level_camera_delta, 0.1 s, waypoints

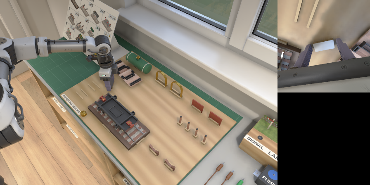R -175 791 757, 1 100 0, 13 0 99, 63. Base. Camera 817, -4 75 66, 100 5 0

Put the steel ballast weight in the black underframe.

R500500500500501501483 B500500500
